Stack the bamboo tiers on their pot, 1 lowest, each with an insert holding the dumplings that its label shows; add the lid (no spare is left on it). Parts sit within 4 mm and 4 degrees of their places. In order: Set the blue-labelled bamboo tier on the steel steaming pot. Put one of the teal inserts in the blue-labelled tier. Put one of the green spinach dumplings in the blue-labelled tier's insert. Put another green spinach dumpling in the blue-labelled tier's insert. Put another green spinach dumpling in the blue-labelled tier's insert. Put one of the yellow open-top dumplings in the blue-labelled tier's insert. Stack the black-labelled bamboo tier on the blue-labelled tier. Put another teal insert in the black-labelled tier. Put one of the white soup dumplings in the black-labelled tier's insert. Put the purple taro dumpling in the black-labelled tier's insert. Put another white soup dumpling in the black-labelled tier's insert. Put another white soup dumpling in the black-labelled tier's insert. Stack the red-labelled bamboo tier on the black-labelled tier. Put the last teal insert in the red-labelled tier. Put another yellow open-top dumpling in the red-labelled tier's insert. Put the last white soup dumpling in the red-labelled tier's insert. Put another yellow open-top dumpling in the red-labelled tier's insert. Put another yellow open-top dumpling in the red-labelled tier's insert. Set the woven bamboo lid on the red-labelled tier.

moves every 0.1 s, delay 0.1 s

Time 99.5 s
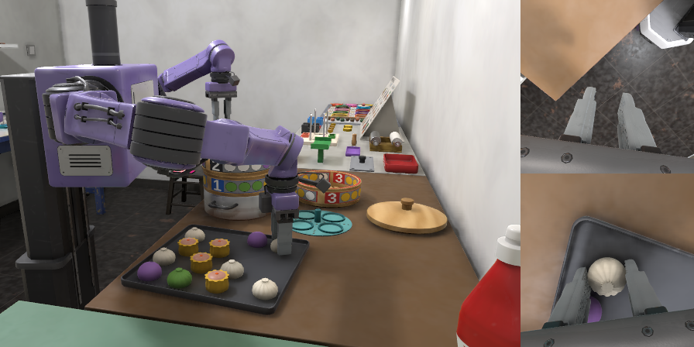C516 R512601463501600500520499402041e470525393 L468555611500600500408500460029e396534636

R500499500
R500493500
R500485500e499497499
R500470500500500500497e496490496
R499457502500500500496e497484498
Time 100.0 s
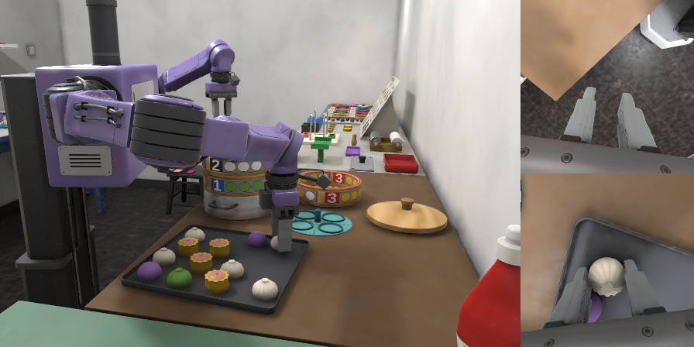C516 R512598463501600499520499402041e470524393 L468555611500600500408500460029e396534636

R498446507500499500509e499476501
R496441516e503472506
R494442527500499501509e510470516
R493446536500499501500e515470524
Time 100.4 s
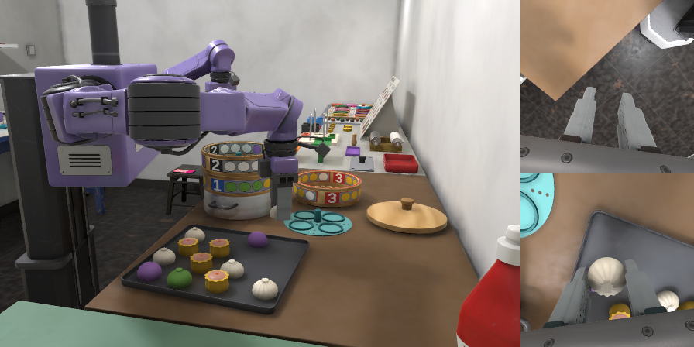C516 R511580466501600500521500402042e469518393 L468555610500600500408500460029e396534636

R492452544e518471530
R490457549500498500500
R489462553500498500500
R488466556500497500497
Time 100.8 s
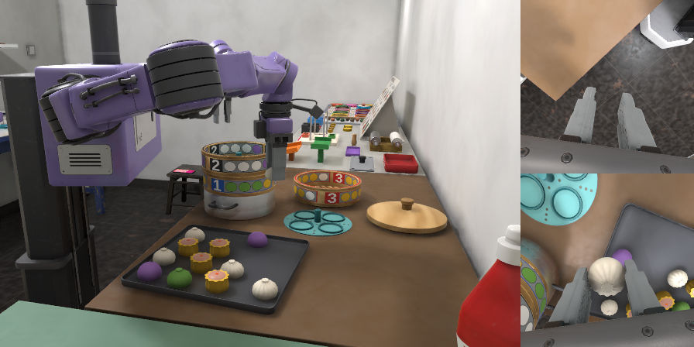C516 R509563481500600499522499403041e475508402 L468555611500600500408500460029e396534636

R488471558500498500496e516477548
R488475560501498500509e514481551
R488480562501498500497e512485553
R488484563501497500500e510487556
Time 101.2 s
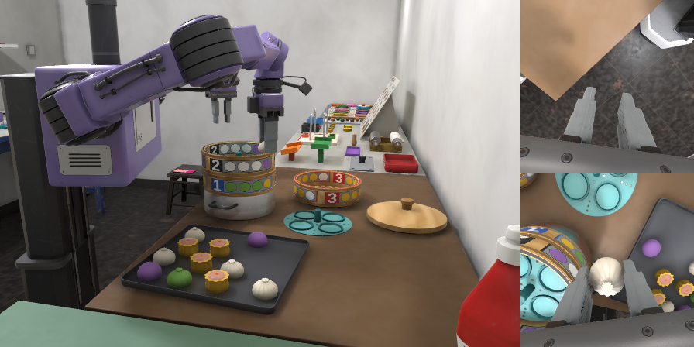C516 R505553501500600499525499403039e481499419 L468555611500600500408500460029e396534636

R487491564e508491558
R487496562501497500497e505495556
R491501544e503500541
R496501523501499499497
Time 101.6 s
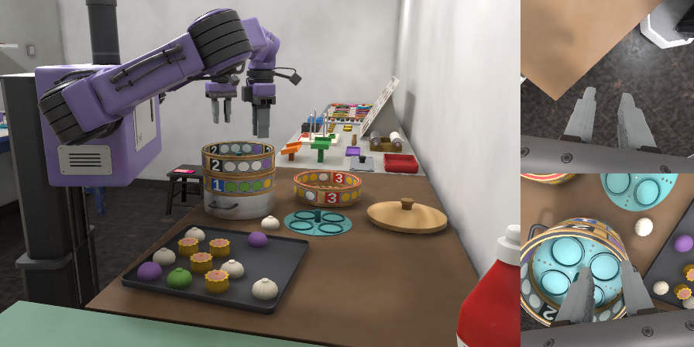C516 R500550523500600499528499404033e484495439 L468555611500600500408500460029e396534636

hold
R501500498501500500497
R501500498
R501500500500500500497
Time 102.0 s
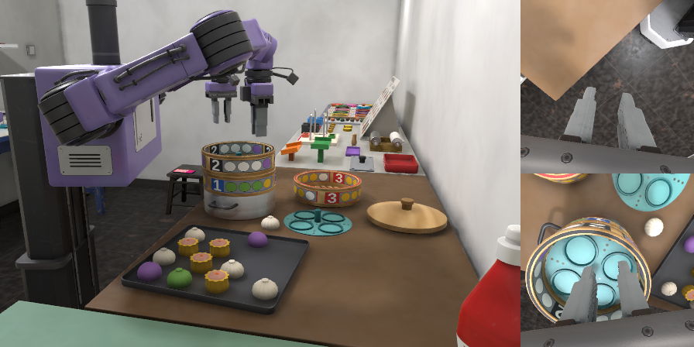C516 R500550526500600500528500404027e484495444 L468555610500600500408500460029e396534636

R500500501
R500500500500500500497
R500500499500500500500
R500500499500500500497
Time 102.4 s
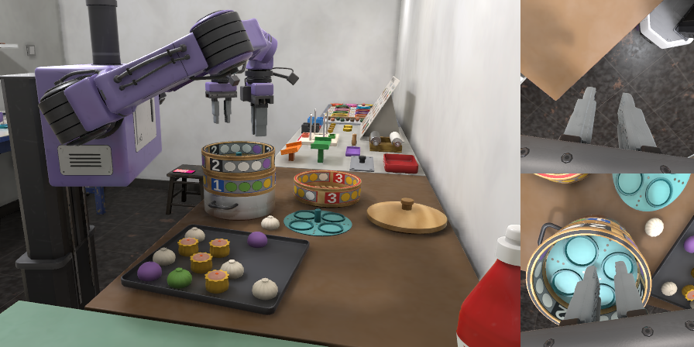C516 R500550526500600500528500404021e484495444 L468555611500600500408500460029e396534636

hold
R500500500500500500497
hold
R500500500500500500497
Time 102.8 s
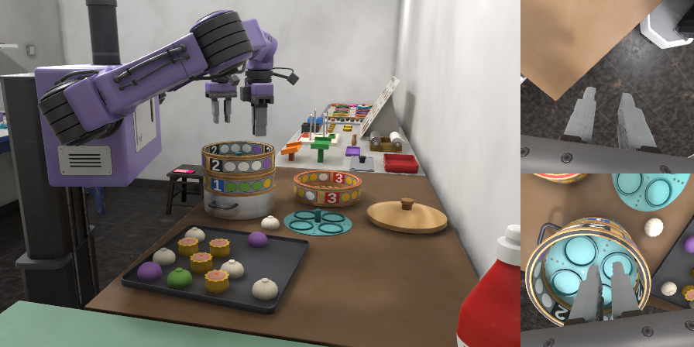C516 R500550526501600500528500404015e484495444 L468555611500600500408500460029e396534636

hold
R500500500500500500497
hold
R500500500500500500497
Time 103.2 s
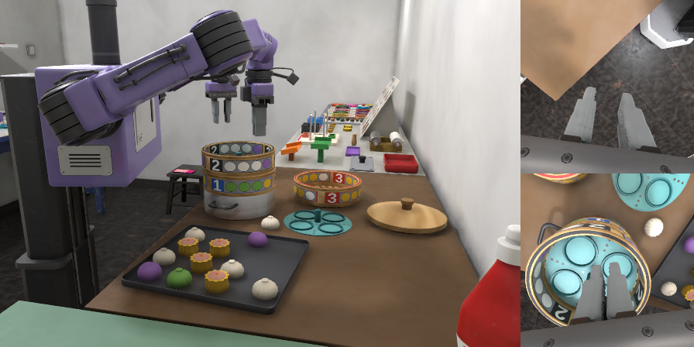C516 R500550526501600500528500404008e484495444 L468555611500600500408500460029e396534636

hold
R499499499500500500540
R500496498500502500540
R500492497501505500540
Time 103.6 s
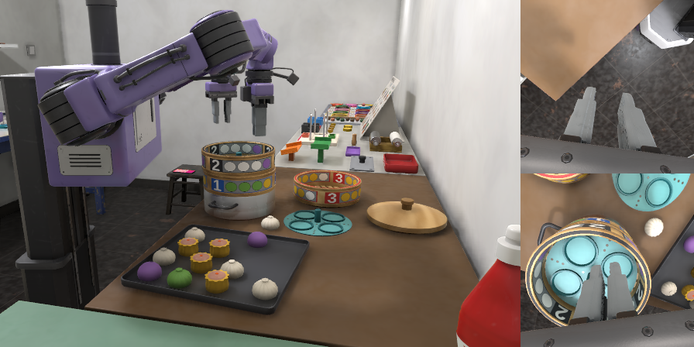C516 R500550526500600500528499404024e484495444 L468555611500600500408500460029e396534636

R502486494501510500515
R502482490500515500500
R503480487500519500500
R503482485500521500500
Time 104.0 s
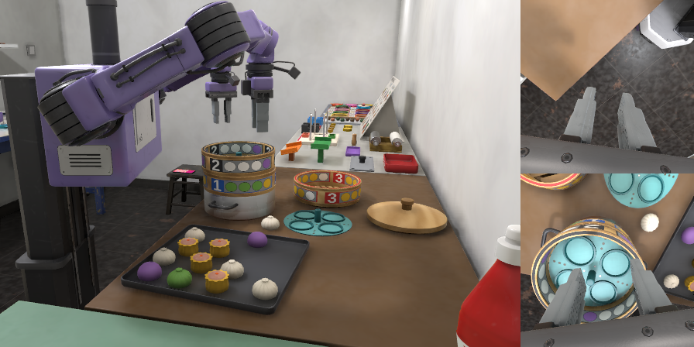C516 R501545524501600500516500401054e482492442 L468555611500600500408500460029e396534636

R503485485500522500500
R503490485500523501500e492489489
R504495485500523501500e493491489
R504499485500523500500e494493488
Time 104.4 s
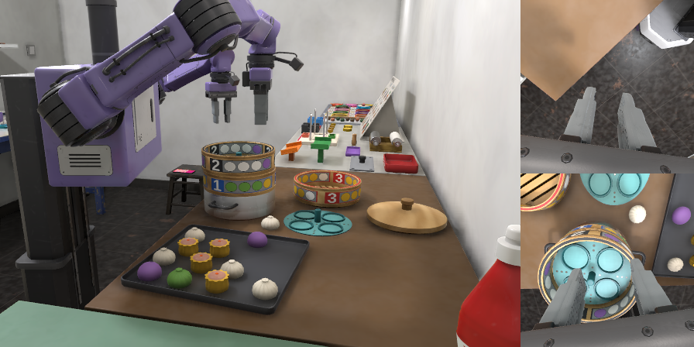C516 R502541519500600500489500401054e479486438 L468555611500600500408500460029e396534636

R504503485500522500500
R503506485500522500500
R503511484500522500500
R504514485500523500500
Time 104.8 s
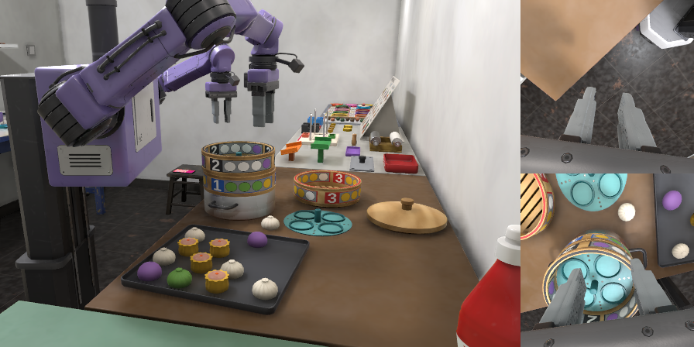C516 R503542514500600501463501407054e477484434 L468555611500600500408500460029e396534636

R504518485500523500500
R504520485500523500500
R504524485499522500500e500503490
R503527485500522500500
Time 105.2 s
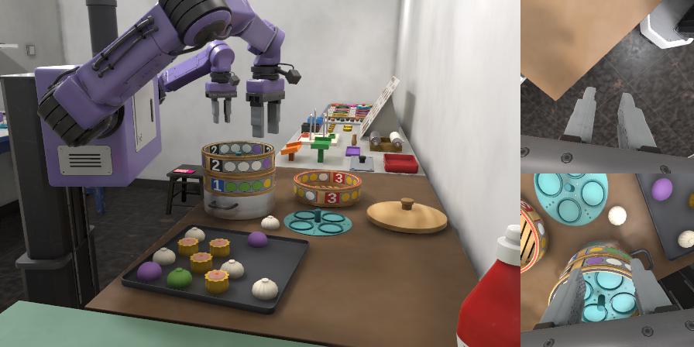C516 R504548509501600501439501420054e475482431 L468555611500600500408500460029e396534636

R504531485500522500500
R503535485500523500500
R504538485500523500500
R503541485500523500500
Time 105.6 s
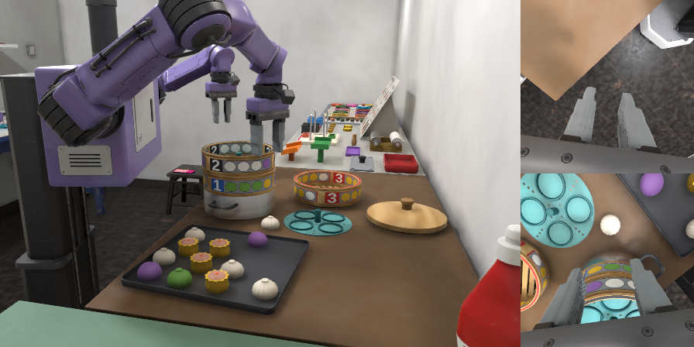C516 R505559504501600500420501440054e475484428 L468555611500600500408500460029e396534636

R503542485500521500500e506510496
R503541487500519500500e507512497
R503533490500515500500
R502524493500510500500
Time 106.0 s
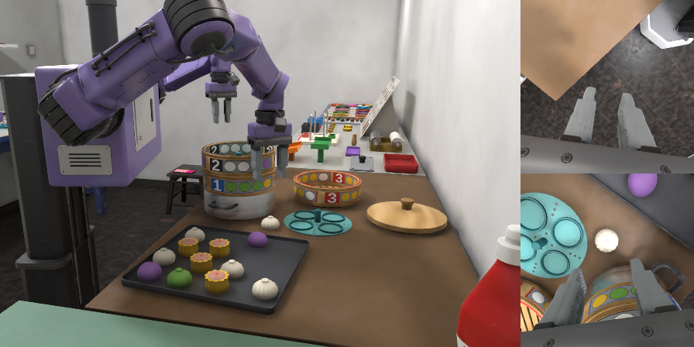C516 R507573499500600500408500461054e477487426 L468555611500600500408500460029e396534636

R501512496500505500500
hold
R499501500
hold
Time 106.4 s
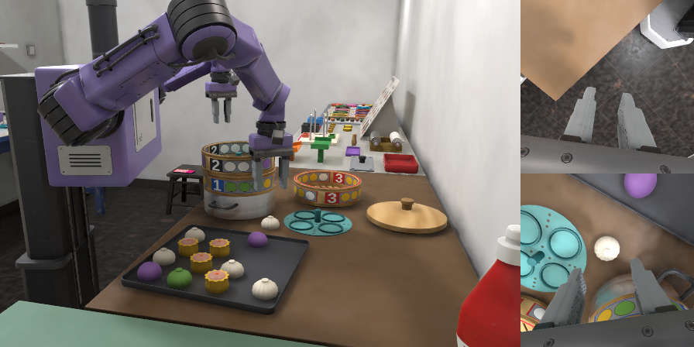C516 R507578497500600500405500467054e478489426 L468555611500600500408500460029e396534636

hold
R500512500500500500497
R501524501500500500496
R501535501
R501536501
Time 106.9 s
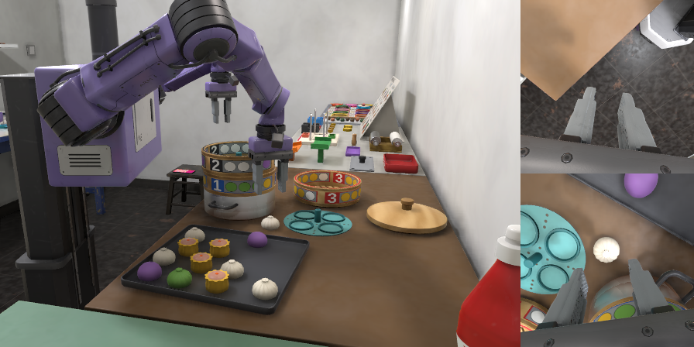C516 R507581497500600500405500467050e479490427 L468555611500600500408500460029e396534636

R500537500e511519506
R500535500
R500531499
R500526499
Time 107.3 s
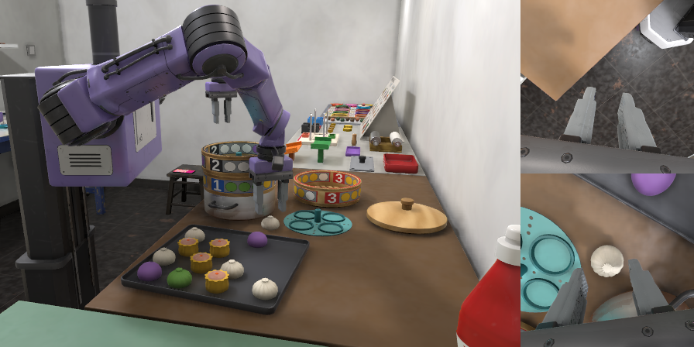C516 R507594498500600500405500467050e483496430 L468555611500600500408500460029e396534636

R500518500
R500512500
hold
hold
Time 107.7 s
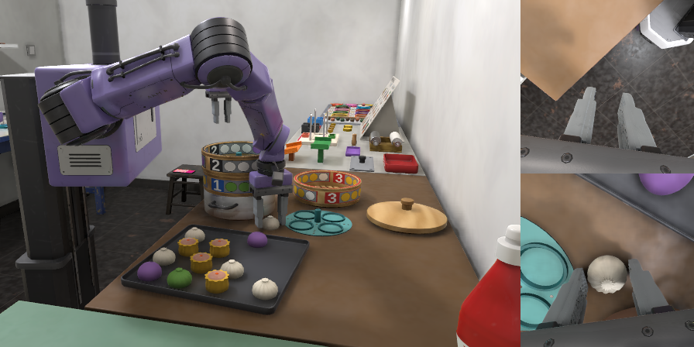C516 R507601498500600500405500467050e485500432 L468555611500600500408500460029e396534636

hold
R500500500500500500497
R500500500500500500496
hold
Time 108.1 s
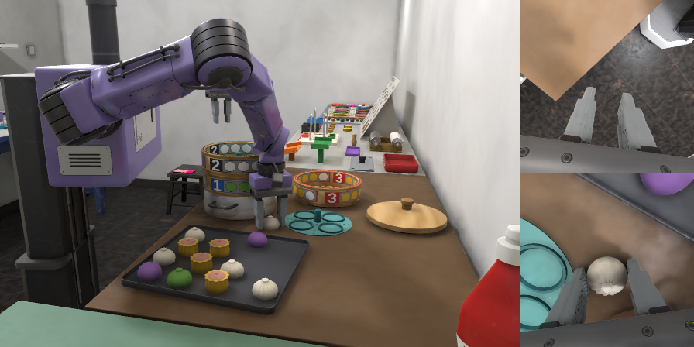C516 R507602498500600500405500467046e485500432 L468555611500600500408500460029e396534636

R500499500500500500497
hold
hold
R500499500
R500491500500500500497
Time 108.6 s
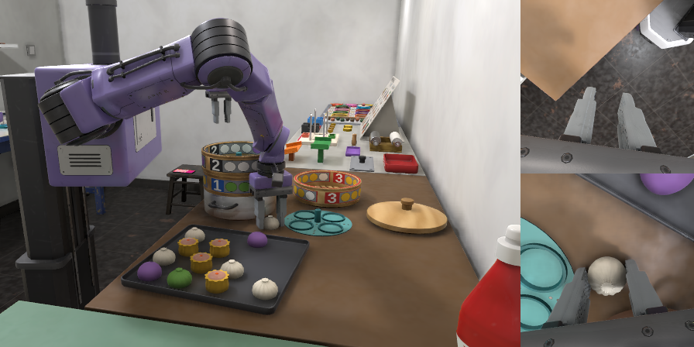C516 R507602498500600500405500467043e485500432 L468555611500600500408500460029e396534636

R500481500500500500496
R500467500e492485491
R499457500e489481489
R499445499e485476487
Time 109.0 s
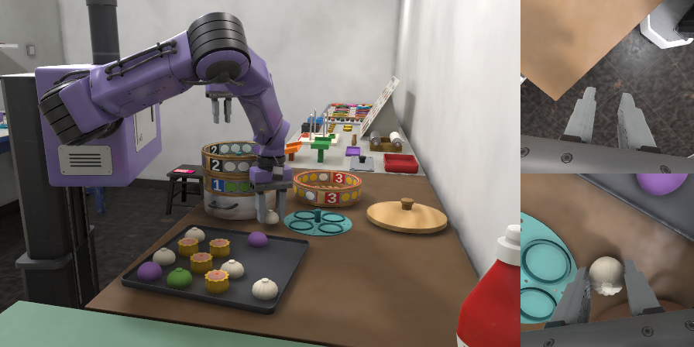C516 R507596498500600500406500467040e483497430 L468555611500600500408500460029e396534636

R500437500e482472489
R500432500e480471490
R499432502e480472493
R494435508e481473499
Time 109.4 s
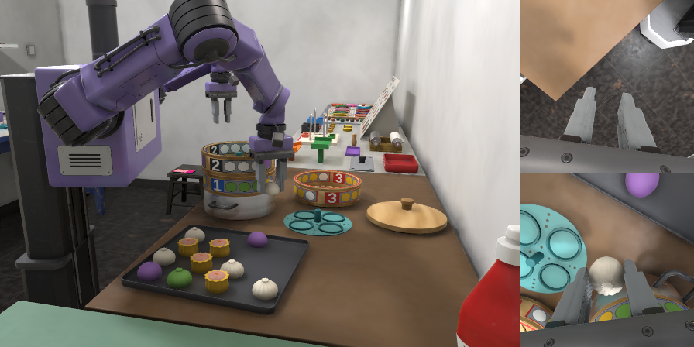C516 R507576498501600500405501467040e478488426 L468555611500600500408500460029e396534636

R488441517500501501500e483475508
R478452531e487477520
R471465542500502500500e490479531
R467481548500502500500e494484538
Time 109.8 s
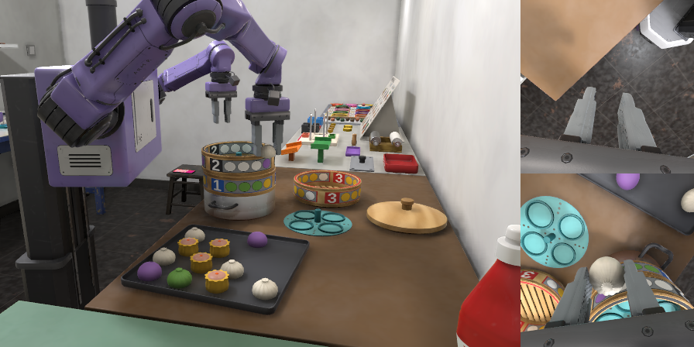C516 R504555502500600500405500468040e472479428 L468555610500600500408500460029e396534636

R468495546500502500500e497490538
R476507535
R485512521500501500500
R494511509
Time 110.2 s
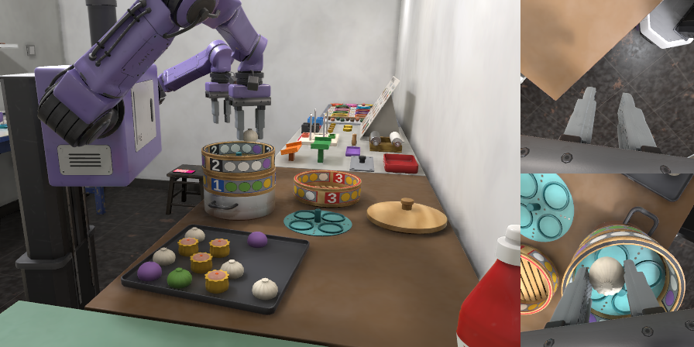C516 R493551518500600500405500470040e470475440 L468555611500600500408500460029e396534636

hold
hold
hold
hold
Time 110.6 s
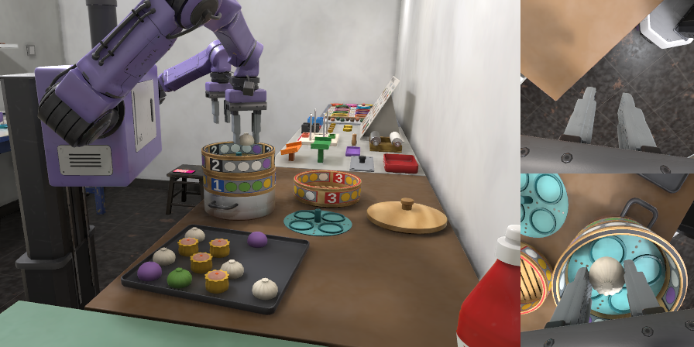C516 R492554520500600500404500471040e470475443 L468555611500600500408500460029e396534636

R500510500
R500521500
R500530500500500501500
R501531500
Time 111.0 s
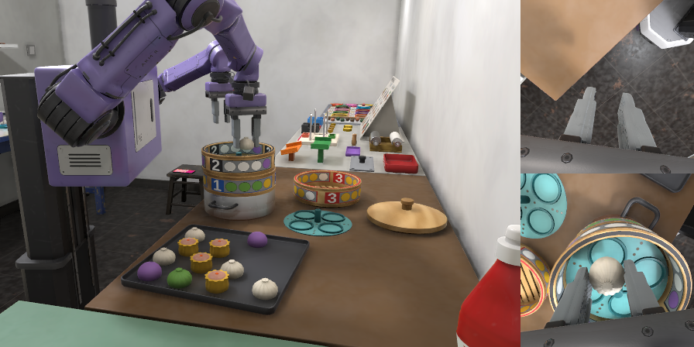C516 R492558521500600500404500471040e471476443 L468555611500600500408500460029e396534636

R501528500
R500524500
R499517500e506508502
R499511500
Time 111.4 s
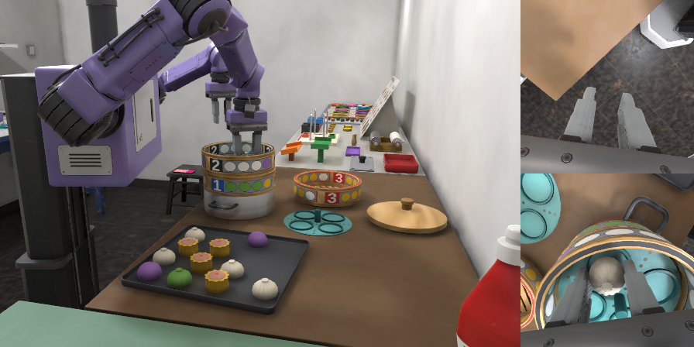C516 R492568521500600500404499471040e474479446 L468555611500600500408500460029e396534636

hold
R500502499500500500511
hold
hold
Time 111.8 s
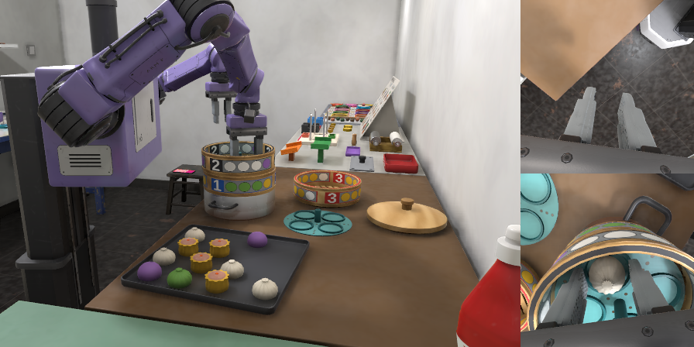C516 R492570521500600500404500471051e475481446 L468555611500600500408500460029e396534636

R500500500
R500499500
R500493500
R500485500
R501469498
R501458494500502500503
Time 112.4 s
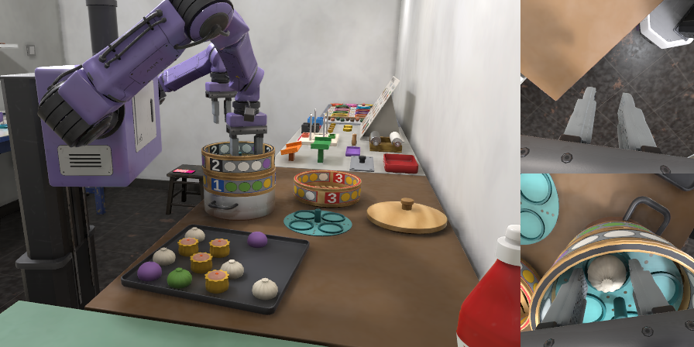C516 R492568521499600500404499471051e475480445 L468555611500600500408500460029e396534636

R502456485500504500500
R503465473500508500500e485486471
R506483458500511500500e487492461
R508501446500515500500e488497455
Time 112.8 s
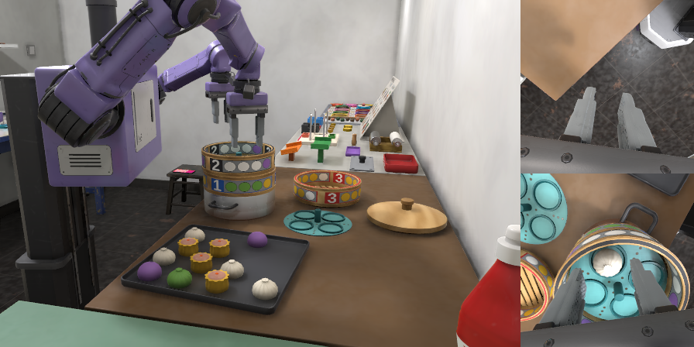C516 R492554517500600500403500474054e470474439 L468555611500600500408500460029e396534636

R509519440500516500500e490502454
R508530440500516500500e492507457
R507539444499515500500e495511462
R507544448499515500500e497514467
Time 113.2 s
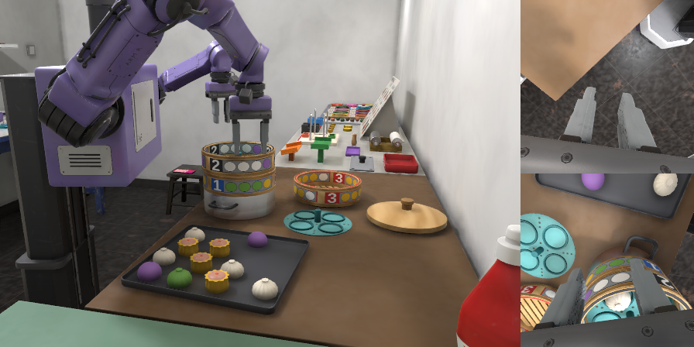C516 R495558497500600501400500492054e466474424 L468555611500600500408500460029e396534636

R506549452499514500500e500517472
R506552455500513500500
R505552459500511500500
R504549465500509500500
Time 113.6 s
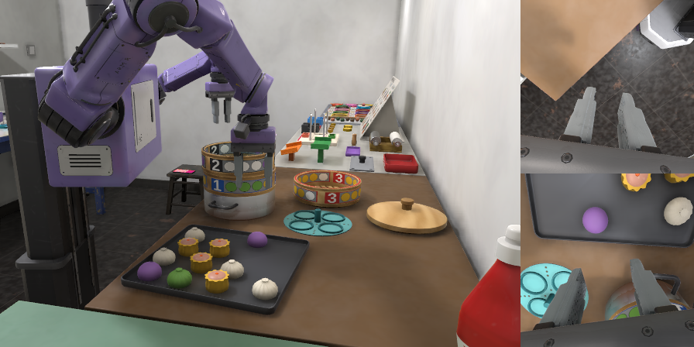C516 R497574480500600500400500509054e465480413 L468555611500600500408500460029e396535636

R503539475499507500500
R502528484
R501514492
R501506497500501500500e502505497
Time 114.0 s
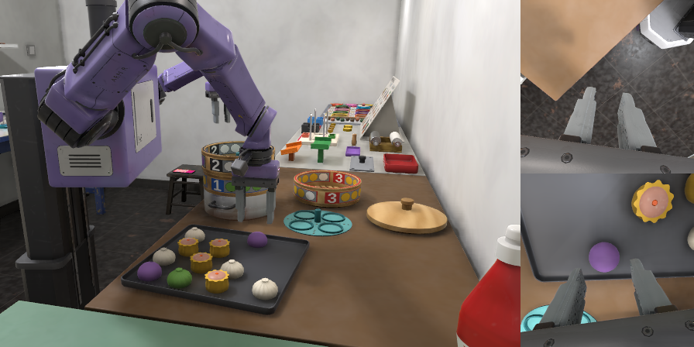C516 R498589470500600500402500519054e467485409 L468555610500600500408500460029e396534636

R500501499
hold
hold
R501506502
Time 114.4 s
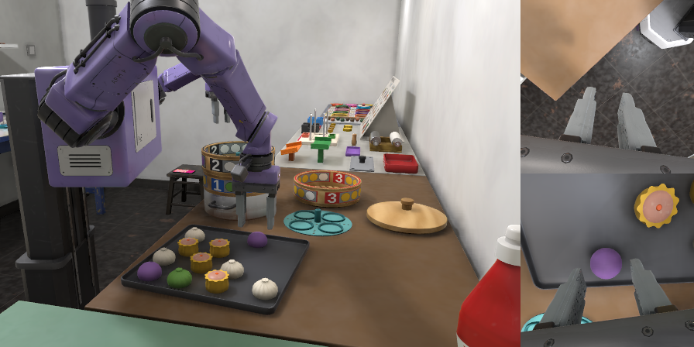C516 R499590469500600500402500519054e468486409 L468555611500600500408500460029e396534636

R503512503
R503515503
R502515502
R500517501500500499500
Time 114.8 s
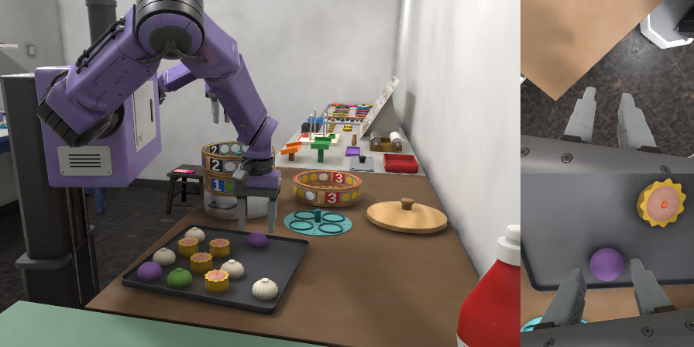C516 R499593470500600500402500519054e470488410 L468555611500600500408500460029e396534636

R500519500
R499516499
R500511500
hold
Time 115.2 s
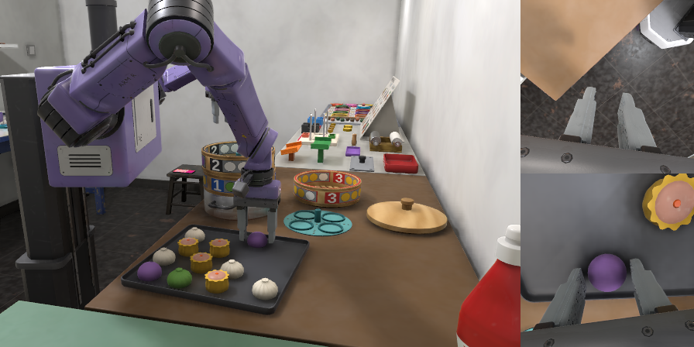C516 R499599470500600500402500519054e473490412 L468555611500600500408500460029e396534636

hold
hold
R500500499500500500497
R500500499500500500496
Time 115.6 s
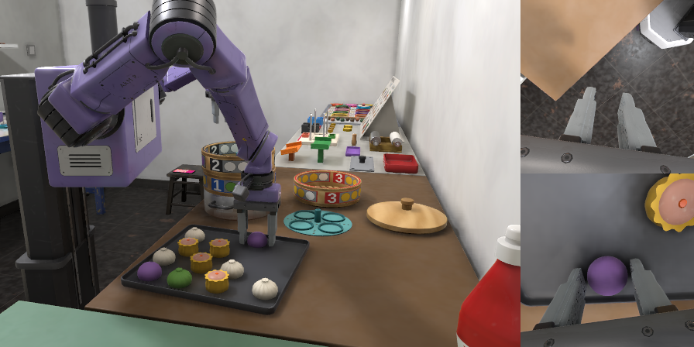C516 R499600470500600500402500519054e473490413 L468555611500600500408500460029e396534636

hold
R500500500500500500497
hold
R500500500500500500497
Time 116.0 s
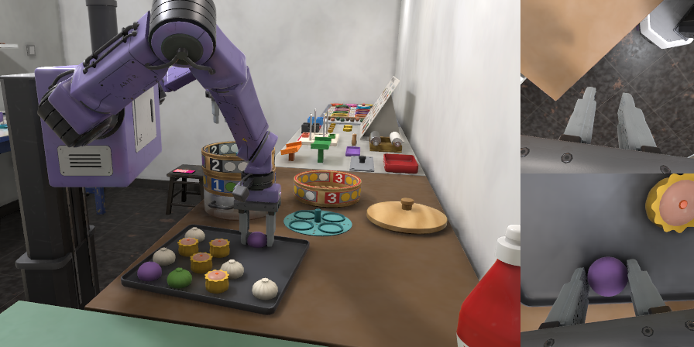C516 R500601470500600500402500519047e473490413 L468555611500600500408500460029e396534636

hold
R500500500500500500497
hold
hold
